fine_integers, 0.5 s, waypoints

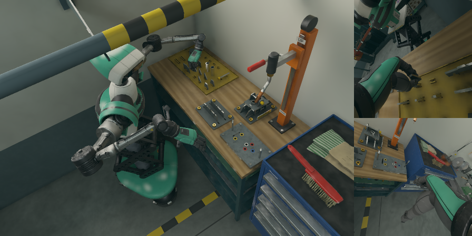R 420 -355 278, 0 0 -100, 100 0 0, 96, tips 15 -12 123, 21 106 124, 4 106 125, -13 107 122, -28 104 102. L 448 410 106, 7 -8 -99, 74 67 0, 1, tips 15 -38 124, 23 -54 126, 6 -54 125, -10 -42 56, -22 -42 51. Base. Camera 503 -985 1217, -12 64 -76, 99 1 -15
41994,-35487,27799,-22220,-22200,3,9600,1493,-1202,12307,2112,10563,12425,394,10632,12533,-1255,10667,12163,-2816,10435,10224,44778,40954,10596,12302,27819,-623,69,1512,-3821,12425,2295,-5388,12575,627,-5392,12511,-1038,-4207,5573,-2188,-4164,5086,0,0,0

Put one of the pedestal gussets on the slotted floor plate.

42019,-35495,27795,-22217,-22201,-5,9600,1492,-1200,12307,2112,10562,12425,393,10631,12533,-1256,10666,12164,-2816,10434,10224,46722,35033,10429,1994,30266,-398,0,1734,-5691,11655,2072,-4221,12104,546,-4433,12029,-1062,-4232,5556,-2125,-4122,5160,30,6,-9
